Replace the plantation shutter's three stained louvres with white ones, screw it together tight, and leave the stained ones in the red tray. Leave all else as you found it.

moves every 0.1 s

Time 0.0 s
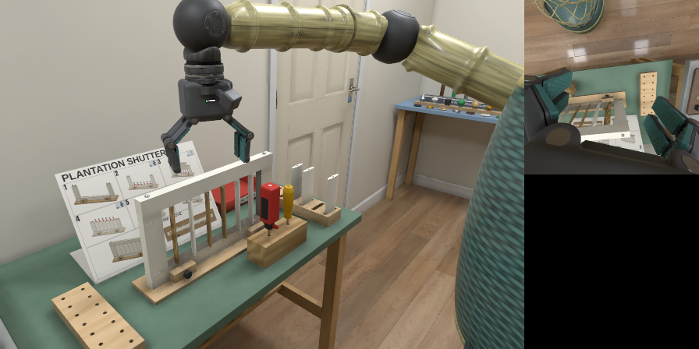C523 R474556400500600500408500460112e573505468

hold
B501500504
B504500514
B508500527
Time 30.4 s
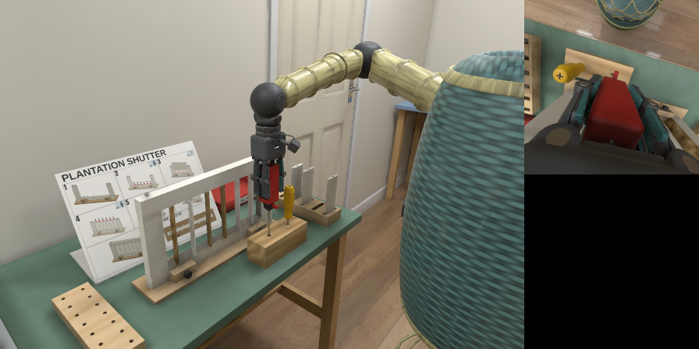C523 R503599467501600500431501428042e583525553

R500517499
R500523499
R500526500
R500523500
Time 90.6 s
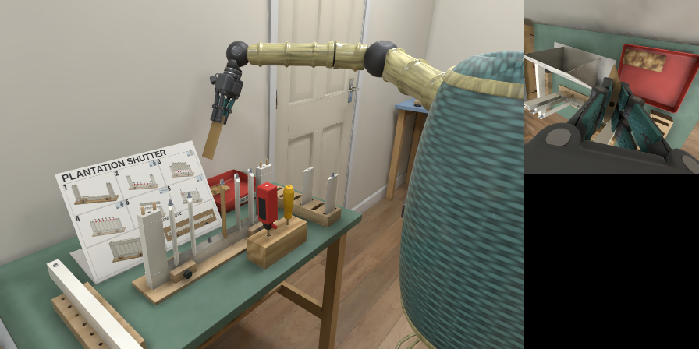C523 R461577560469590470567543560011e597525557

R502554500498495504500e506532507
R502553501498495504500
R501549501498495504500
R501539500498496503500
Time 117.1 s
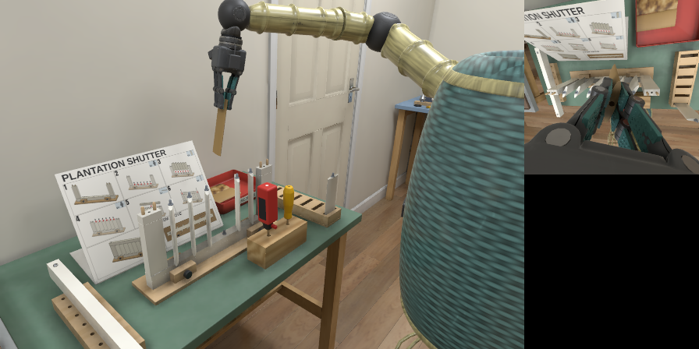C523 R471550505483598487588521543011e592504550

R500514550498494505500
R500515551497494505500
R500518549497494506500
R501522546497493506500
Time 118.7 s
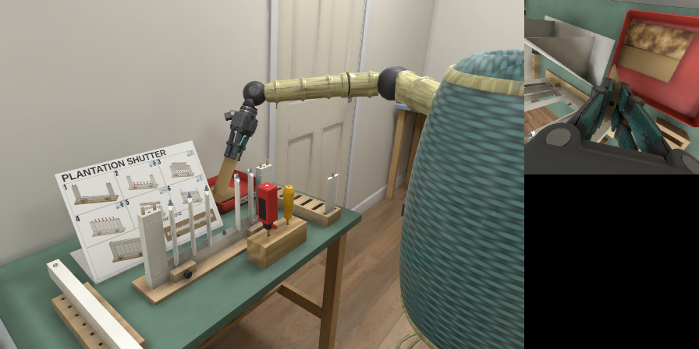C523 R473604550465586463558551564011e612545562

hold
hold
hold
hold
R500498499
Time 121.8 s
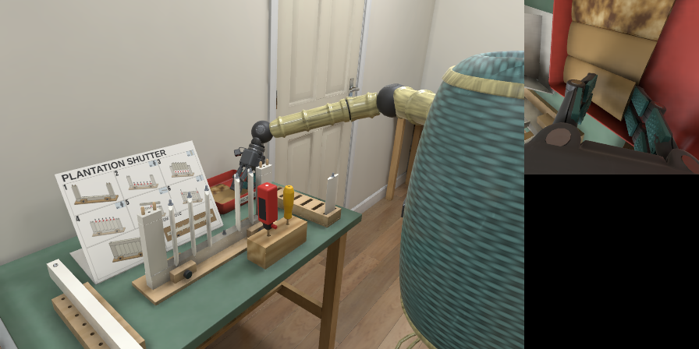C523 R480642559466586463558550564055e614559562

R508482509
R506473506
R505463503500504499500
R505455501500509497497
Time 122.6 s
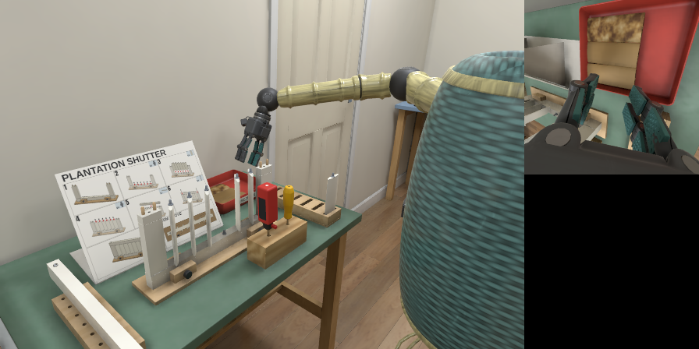C523 R485610562465590472576544547050e623545562

R508462492500516493500
R512467490500516494495
R517474487500517494500
R522481485500516493500
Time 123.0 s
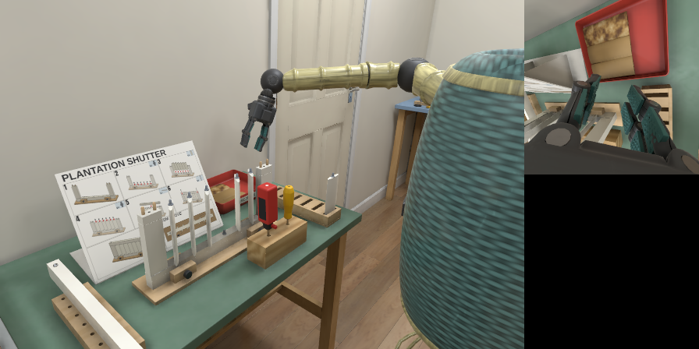C523 R491596557468593481590536525045e629537562

R528488482500516493500
R532495479500517493496
R536500477500516493500
R538502476500516493500e527503497
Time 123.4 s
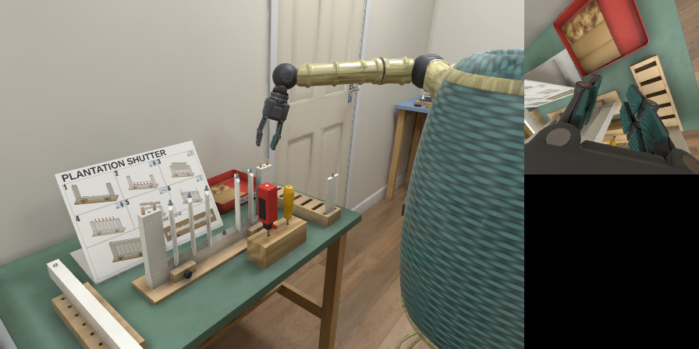C523 R504593548473596488596527502041e640535561

R539503476500516493500e527507497
R539504476500516493496e524504496
R539504476500517493500e525503496
R539504475499517493500
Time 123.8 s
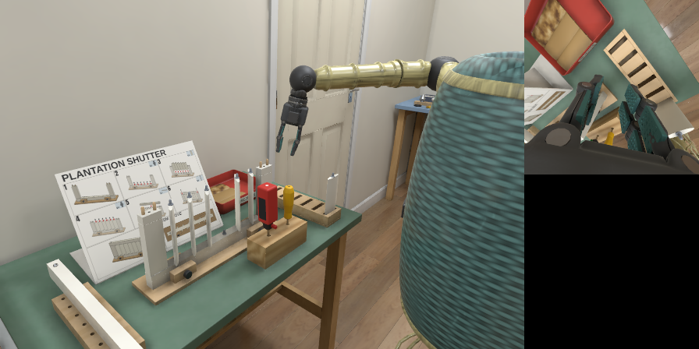C523 R522595538480598495596518477037e652537559

R539504475499516493500
R539504475500516492496
R539504475500517492500
R539504476500517493500
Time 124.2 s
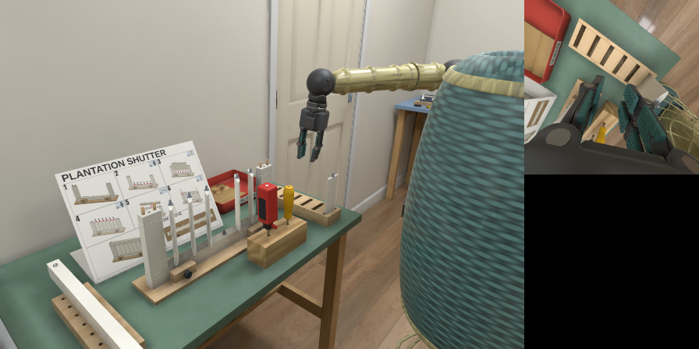C523 R539597527489599499588509453033e662539556

R539504476499516493500
R537504477499515493497
R528503482500512494500
R518502488500508496500
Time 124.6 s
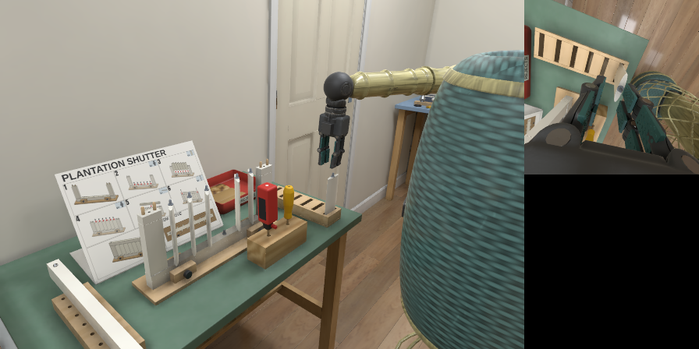C523 R554599518497600500575503434030e670542554

R509501493499504497500
hold
R500500500
hold
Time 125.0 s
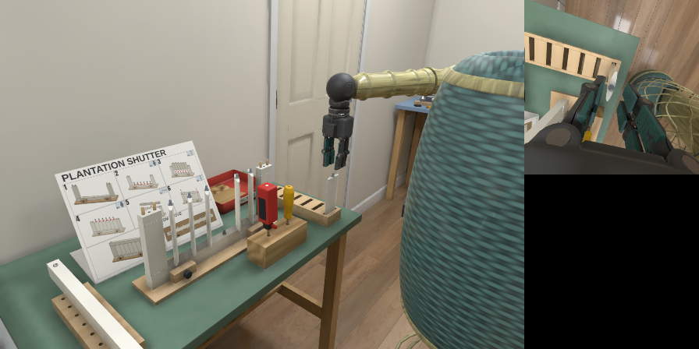C523 R556599516499600499573500432030e671542554

hold
hold
R499511498501500500500
R499522498
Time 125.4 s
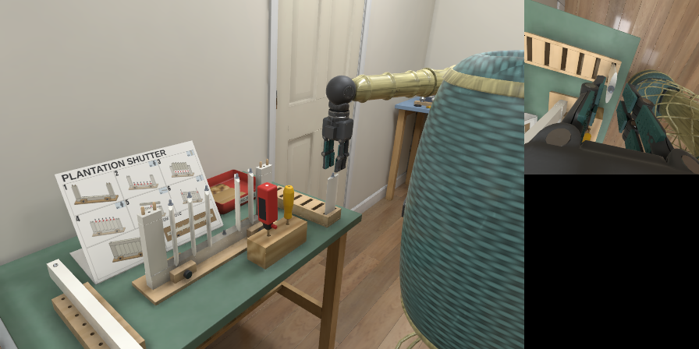C523 R556602516499600500573501432030e671542554

R499526499501499500500
R499525499
R500522499501500500500
R500517499
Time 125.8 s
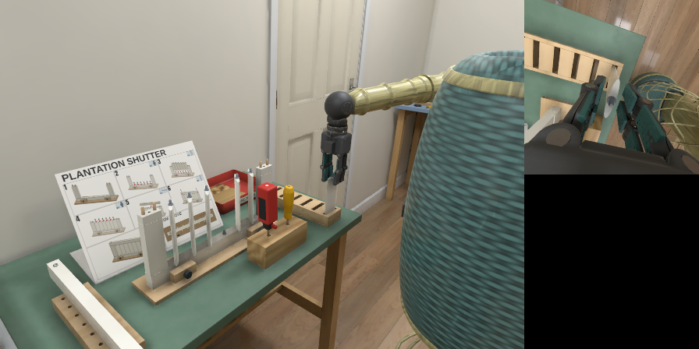C523 R556613516500600501573501432030e669544554

R500510499
hold
hold
R500499500500500500470
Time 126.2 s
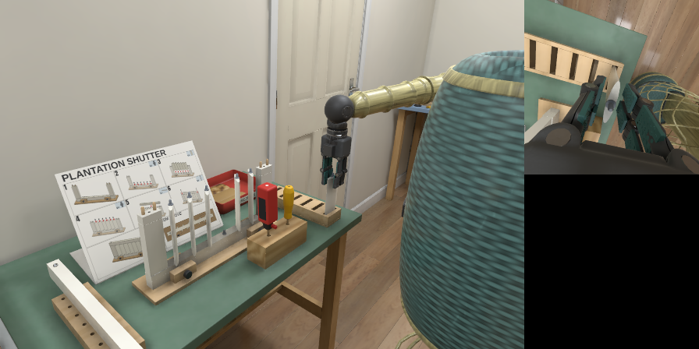C523 R556615516499600501573501432030e669544554

hold
hold
hold
hold
hold
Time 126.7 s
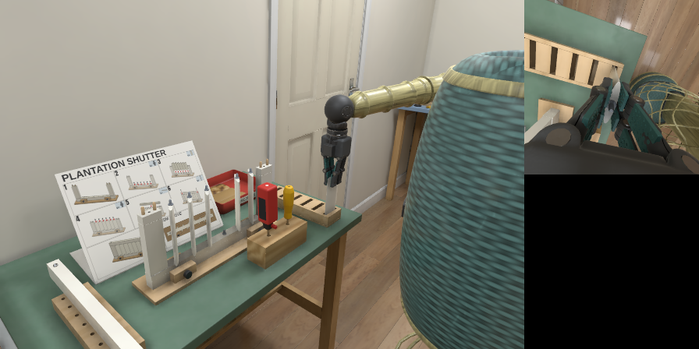C523 R556615516499600501573501432011e669544554

R499494499
R499488499
R500486499
R500487499
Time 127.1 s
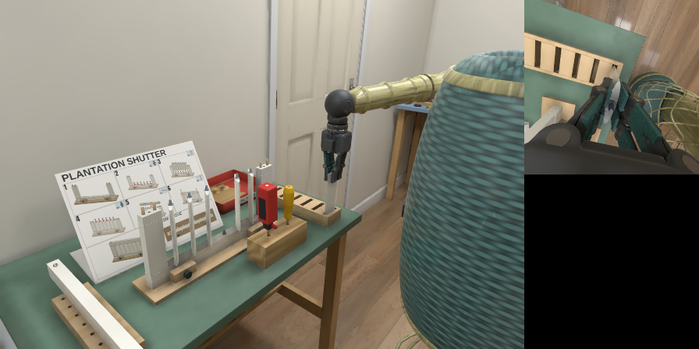C523 R556610516499600501573501432011e669544554

R500487500
R500486500
R499484499e499500500
R499480499
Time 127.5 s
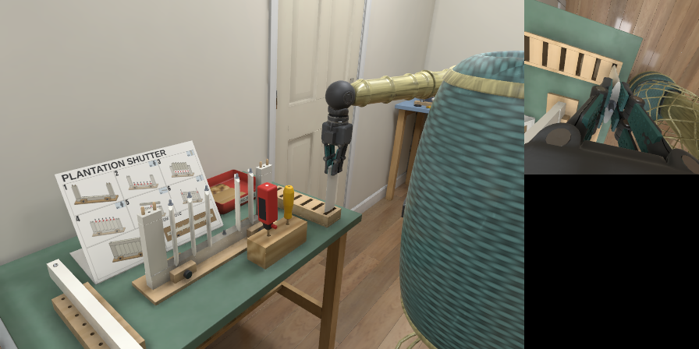C523 R556603516499600501573501432011e670543554

R500469499
R500456500
R499448499
R499446499
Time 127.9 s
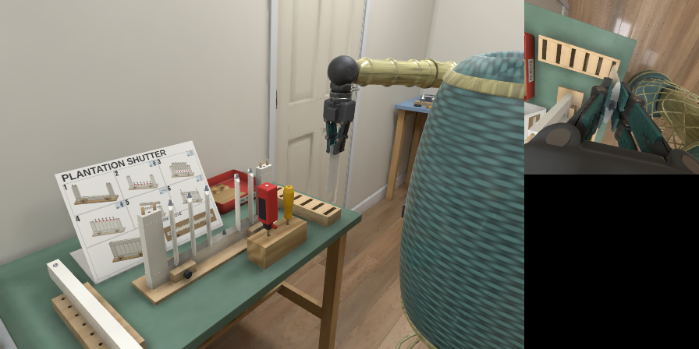C523 R556584516499600501573502432011e670539554

R499445499500496499500
R498444499499493500500
R496444498499490500500e487484502
R491447496500487499500
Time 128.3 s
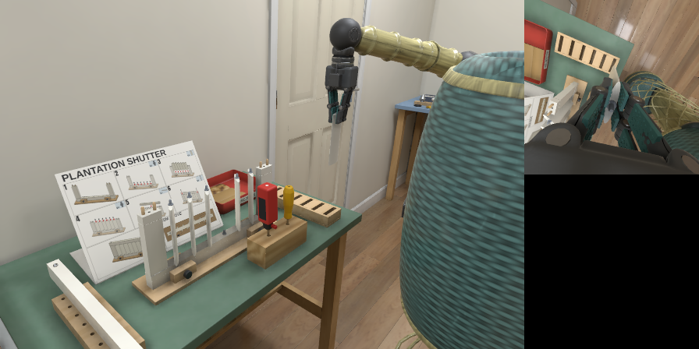C523 R555560515499600501581501441011e666533554

R477459489500485499500
R463472481500484500500
R454487477500485500500
R450496476500486500500
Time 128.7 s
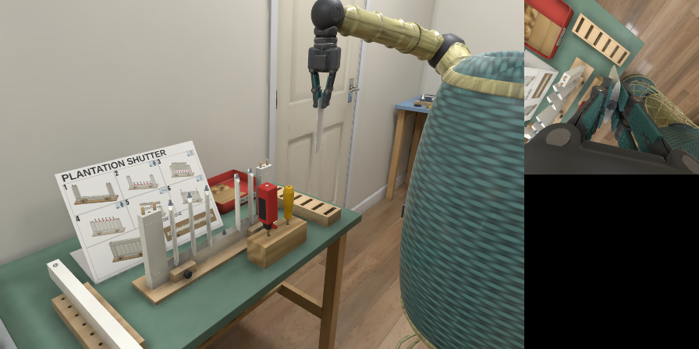C523 R539550508500600501592500461011e648519556

R450500475500487501500e444479501
R450501474500487501500e445483500
R450501475499487501500e445485497
R449500475499487501500e444485494
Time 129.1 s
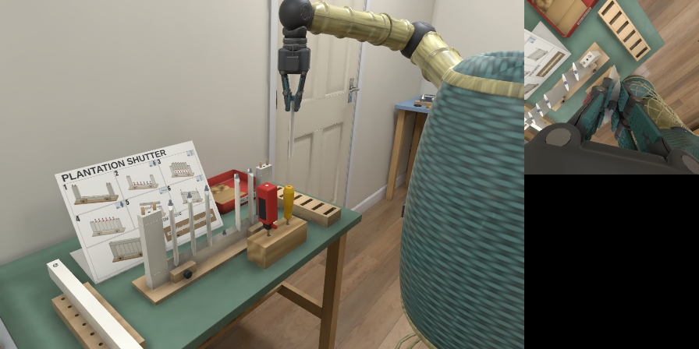C523 R517550497500600500598500480011e623510556

R449501474500487501500e444486491
R450501475500487501500e446489489
R450501475500487501500e446492487
R450500475500488501500e447493485
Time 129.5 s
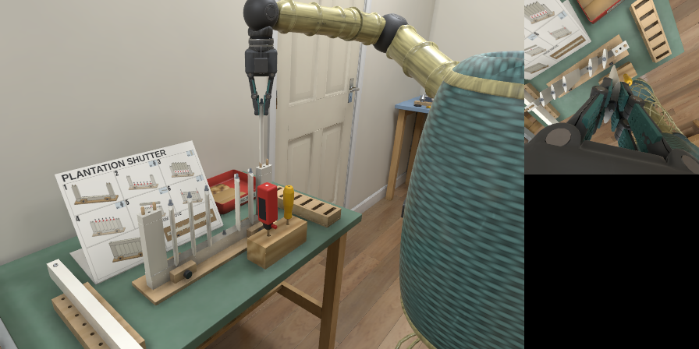C523 R495550487500600500600500500011e599505552

R450501475500488501500e448495483
R451502476499487501500e450497482
R455507477499488501500e455501483
R462516481500490501500e462506486
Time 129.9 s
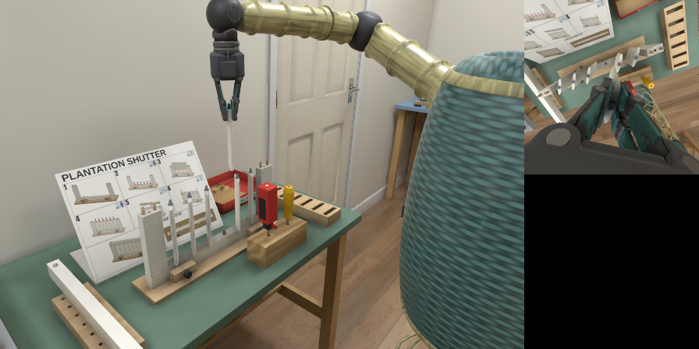C523 R475552477500600499598500518011e577504544

R477534489e477515495
R492549497e491522504
R500555500e497525508
R501555501500500501500e497526508
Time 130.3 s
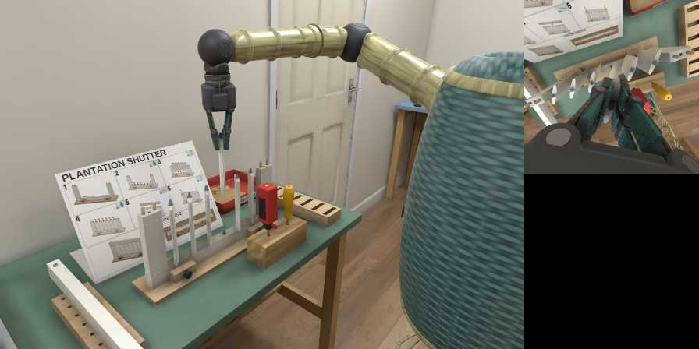C523 R471572475500600500598500521011e569512544

R500555500
R500552499
R500541499
R501527500
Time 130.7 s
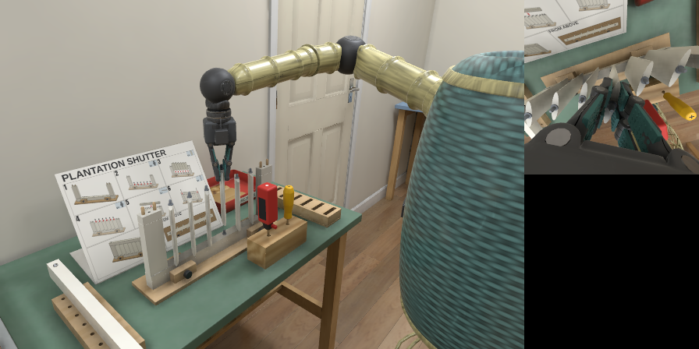C523 R471592475500600500598500521011e567521546

R501513500
hold
hold
R499506500
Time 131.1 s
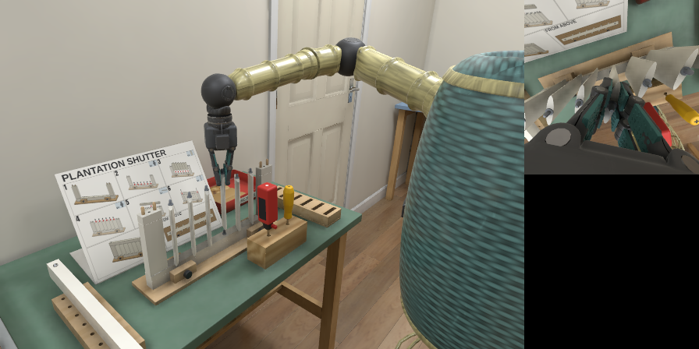C523 R471595475499600500598501521011e567522546

R499512500501500500500
R500512500
R500509500e500508502
R500507500
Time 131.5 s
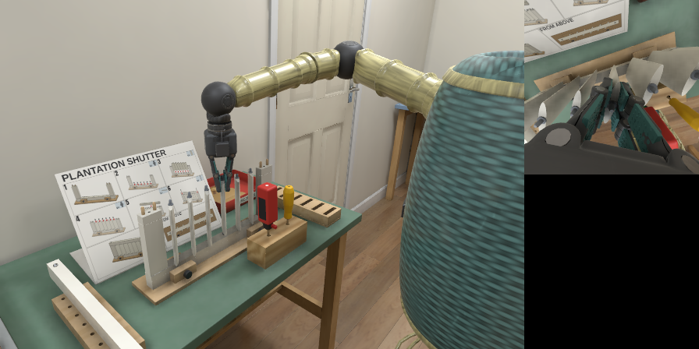C523 R471600476499600501598500521011e566525546

R500507500
R500507500
R500506499
R500503500
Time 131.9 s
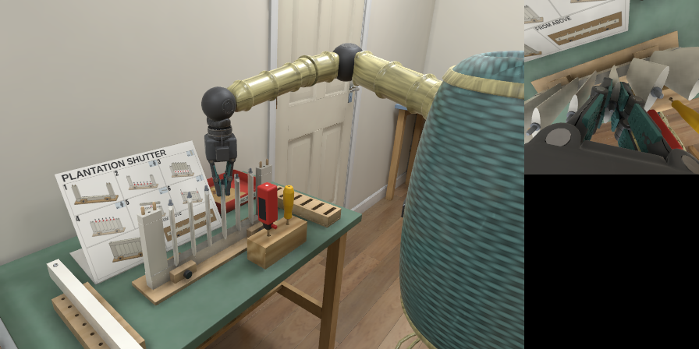C523 R471602476499600501598500521011e566527546

R500501500500499501500
hold
hold
R500500500500500500516
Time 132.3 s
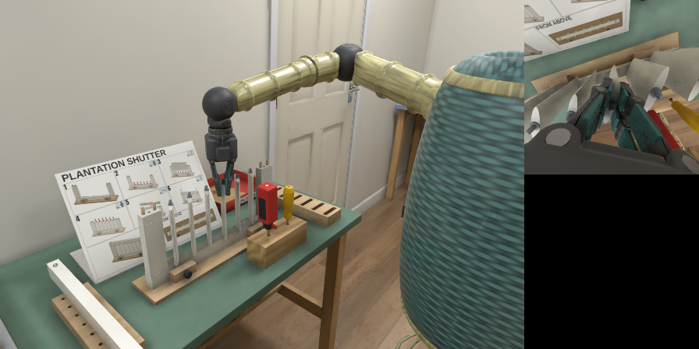C523 R471602476499600501598501522011e566527546

hold
hold
hold
hold
hold
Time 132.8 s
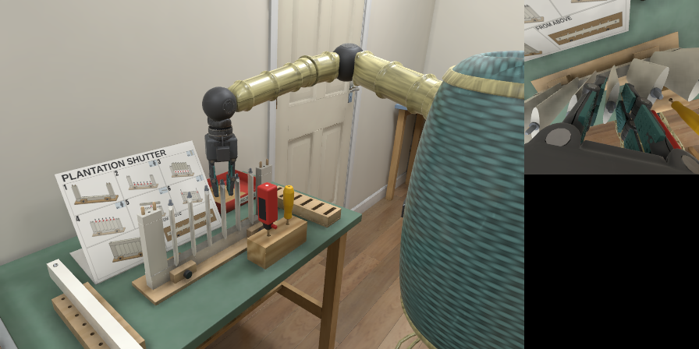C523 R471602476499600501598501522027e566527546

R499485499
R499469499500500500503
R498457497500498500500
R495456493500495500500e498482494
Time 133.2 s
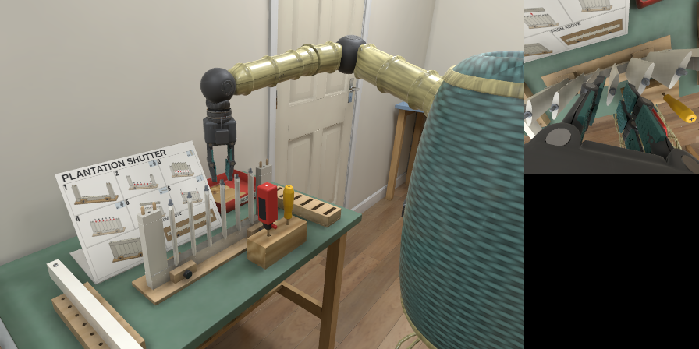C523 R470588475498600500597501524030e567521546

R484469480500494500500e481488486
R473485467500493499504e465493478
R466496459501493499500e457496472
R465499456500494500500e456498469
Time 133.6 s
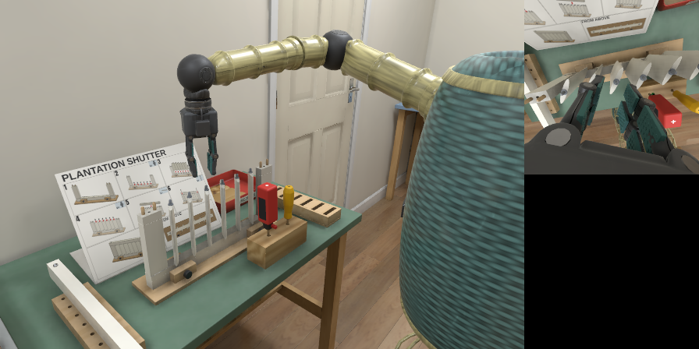C523 R458582461499600501594500534034e554517537

R467500457500494501500e459501469
R466500458500494501505
R465501457500494500500
R465501456500494500500
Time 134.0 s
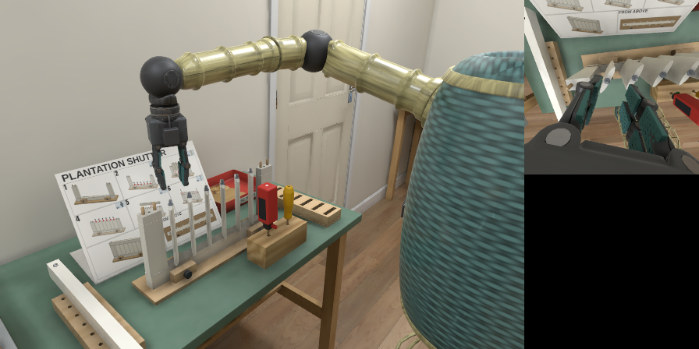C523 R443582442500600501591500542039e536517522

R466501456499494501500
R467500458499494502504e466508462
R466500458500494501500
R465501457500494501500
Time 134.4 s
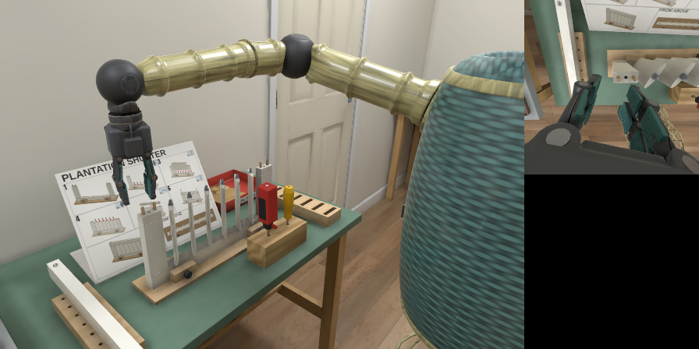C523 R428582424500600500587500550043e520519504

R465501457500494501500
R467502458500494501505
R468507460500493501500
R469516462500493501500
